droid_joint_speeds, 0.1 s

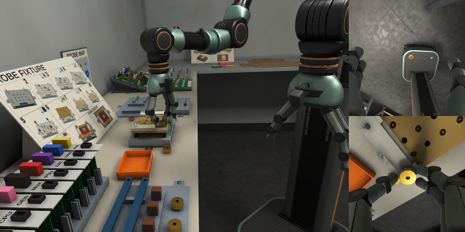R joints 27 -4 69 -3 -95 169, 561 -206 83, 0 1 -100, -98 -22 0, 26, tips 0 -22 145, 12 21 147, -12 21 147. L joints 13 -9 93 -10 -106 89, 484 183 114, 0 0 -100, 0 -100 0, 126, tips 0 75 145, 12 -74 147, -12 -74 147. Torso joints 880. Base. Camera 941 367 348, -56 -75 -35, -79 61 -5

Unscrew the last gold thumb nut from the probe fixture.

[0.03, -0.01, -0.05, 0.00, 0.01, -0.05, 0.84, 0.000, 0.030, 0.000, 0.000, -0.030, 0.000, 0.000, -0.030, 0.000, 0.00, 0.00, 0.00, 0.00, 0.00, 0.00, 0.00, 0.000, 0.000, 0.000, 0.000, 0.000, 0.000, 0.000, 0.000, 0.000, 0.000, 0.000, 0.000, 0.00]
